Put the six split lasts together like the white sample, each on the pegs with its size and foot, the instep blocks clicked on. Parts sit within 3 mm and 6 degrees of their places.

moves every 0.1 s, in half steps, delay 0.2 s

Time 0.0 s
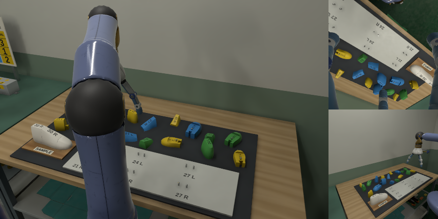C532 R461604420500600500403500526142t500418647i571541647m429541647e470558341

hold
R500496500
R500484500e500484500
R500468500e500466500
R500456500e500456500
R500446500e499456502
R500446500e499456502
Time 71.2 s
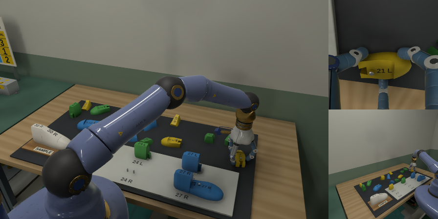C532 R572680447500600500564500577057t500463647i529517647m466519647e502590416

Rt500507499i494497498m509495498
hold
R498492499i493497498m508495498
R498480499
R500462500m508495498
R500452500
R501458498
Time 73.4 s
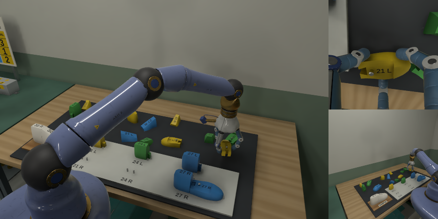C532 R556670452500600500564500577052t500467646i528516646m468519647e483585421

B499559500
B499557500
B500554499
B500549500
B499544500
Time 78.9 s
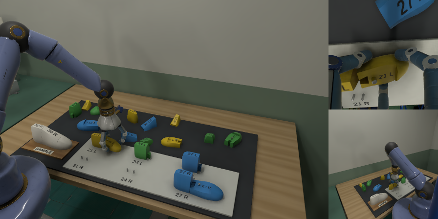C532 R444677467502600499559498420049t500471645i526514645m467519646e384560450

R501482498498500495500m517493496
R504488499491500489500
R508492501482500479500
R509494499478500471500
R508494501481500475500t499502500
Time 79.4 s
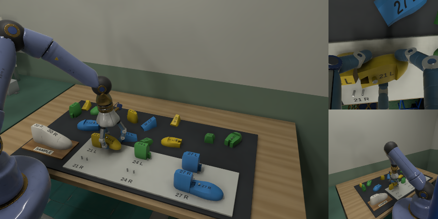C532 R445673466508600495559491420048t500471645i526515645m467519646e381559450

R506496500488500481500
R504498499493500489500
Ri489500497
R500500500498500499500t499502499m517494495
Rt499502499
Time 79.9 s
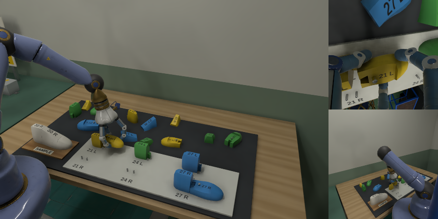C532 R447672466524596483556472422049t500471645i526515645m467519646e369565455

Rt499502499
Rt499502500
R505500498504500506500t499502500
R510500495510500514500t499502500
R518500491517500523500t499502499
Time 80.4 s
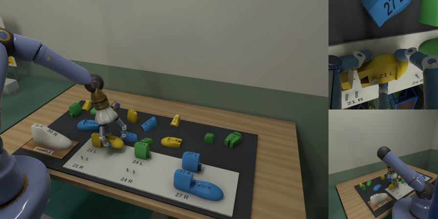C532 R447672466524596482556472422049t500471645i526514645m467519646e368566456

R524502491521500531500t499502499
R522500493520500528500t499502499
R516500495516500520500
R505506498
R501514498m517494495
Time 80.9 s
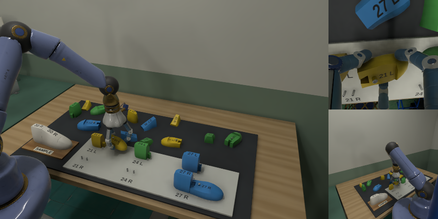C532 R451673465503600497559496420049t500471645i526514645m467519646e386560450

R500516500
R500510500
R500504500502500501500
R500502500
hold
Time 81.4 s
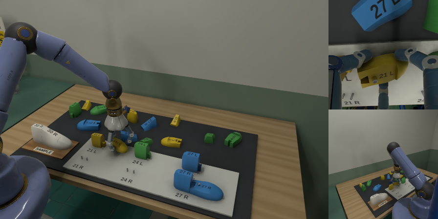C532 R451676465501600499559499420049t500471645i526514645m467520646e390561450

hold
Rt500501500i492499498m513496497
Ri497500499m505498499
Rt500499500i500501500m499500500
Rt500499500i501501500m499501500
Rt500498500i502502500m499501500
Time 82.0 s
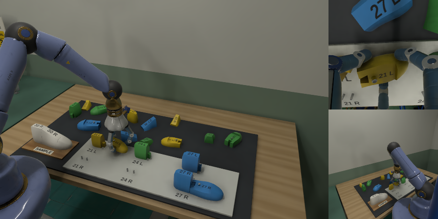C532 R451676465500600500559500420049t500470646i526514645m467520646e391561449

Rt500497500i502502500m499501500
Rt500492500i507505500m496503500
Rt500489500i509506501m493504500
Ri509505501m495503500
Rt500494501i506504501m498500500
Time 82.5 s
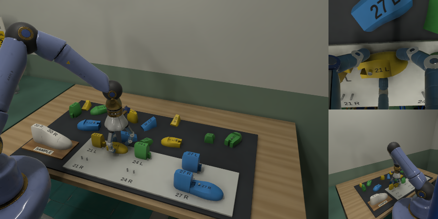C532 R452676465500600500559500420057t500466646i529516645m464521646e391561449

R500498500t500498501i502502501m502498501
R500488500m503498500
R499474497e485490495
R499452497500496500500
R499438497
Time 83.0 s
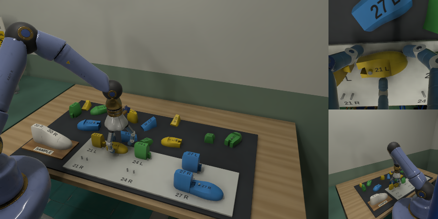C532 R452675465500600500559500420072t500456647i538522647m461523647e391560449

R501444498500496500500
R499462497
hold
R500494500
hold
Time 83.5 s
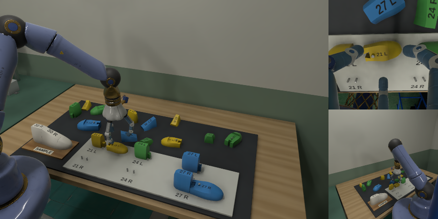C532 R451663464501600500562500421071t500456647i538522647m462522646e386554444

hold
R500514500500496500500
R497530501500494500500
R496554501498490499500
R493568502498488499500t500503500i497498500m502499501
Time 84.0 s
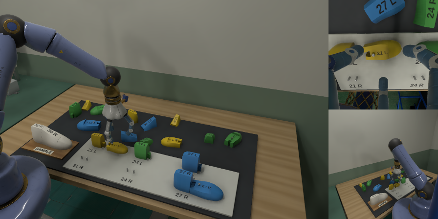C532 R451663464500600500563500422071t500456647i538522647m462522646e386554444

R493560502500490500500t500505500i495497500m504498501
R496540501502492501500t500505500m504497500
R498520499t500505500i495497500m505497500
R500506500t500505500i495497500m505497500
Rt500505500i495497500m505497500
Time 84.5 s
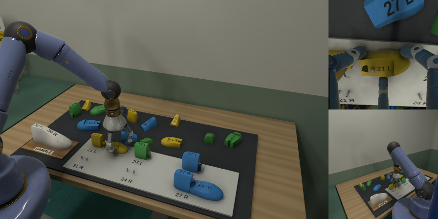C532 R450677464500600499569499428063t500461647i534520647m465520647e391560449

Rt500505500i495497500m500500499
Rt500502499i498499499m502499499
Rt500505499i494497498m507496498
Rt500505498i493496497m511494497
Ri493497498
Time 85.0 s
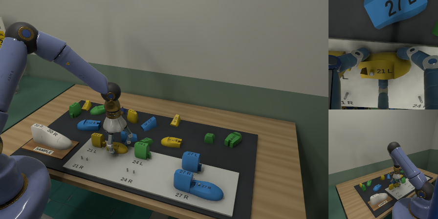C532 R450678464500600500570500428055t500466647i529517647m466519647e391560449

hold
R500498500i492499498m509495498
R500490500
R500480500
R500466500
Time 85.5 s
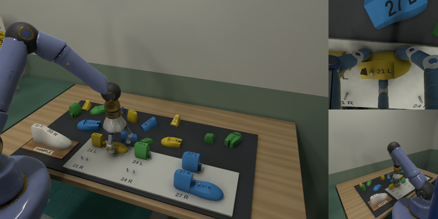C532 R450678464500600500570500428052t500467646i529515646m468519646e391560449

R500456500
R501460498
R500474500i492500498
R500486500
hold
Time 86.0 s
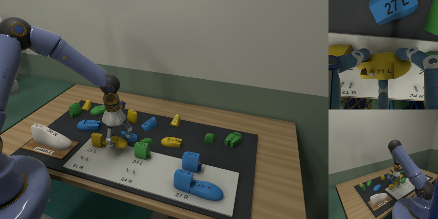C532 R450669464500600500570500428052t500467646i528516646m468519647e388556446

hold
hold
R495504502498506499500
R487508506496514499500
R484510509496518499500
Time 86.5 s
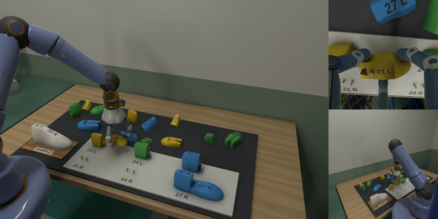C532 R450668464500600500569500428052t500467646i528516646m467519647e388555445

R485508507498516499500
R492504504498510499500
R497502501
hold
hold
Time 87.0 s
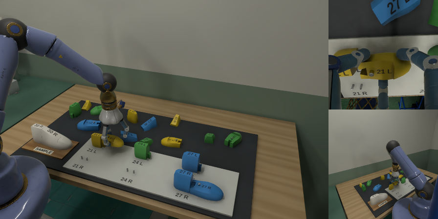C532 R447670466501600497560497420052t500467646i528516646m467519647e385557448

R496500501t500504499i491499498m514493496
R490504503t500507498i487497496m517491495
R488506504t500508498
R488506504501500503500m516491495
R490506503i487497496m515492495
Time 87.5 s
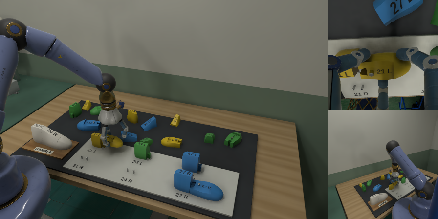C532 R446671466501600497560497420051t500468646i528516646m468518647e384557448

R496506501
R498508499
R500510500
R500512500
R500514500e499512510
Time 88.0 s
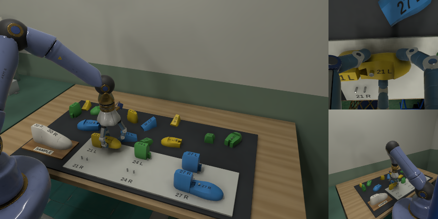C532 R444673467500600498560498420051t500468646i528516646m467519647e384558449

R500516500e499512510
R500516500
R500514500t500506498i487498496m516492495
R501512498
R500508500
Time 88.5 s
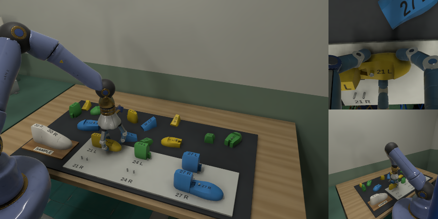C532 R444677467500600498560498420051t500468646i527516646m467519647e385561451

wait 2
R500502500t500504499i491498498m512494497
Rt500501499i497500499m504498499
Rt500499500i501500500m499500500
Rt500499500i501501500m499501500
Rt500498500i502501500m499501500
Rt500497500i502502500m499501500
Rt500493500i507504500m496503500
Rt500492501i507504501m495503500
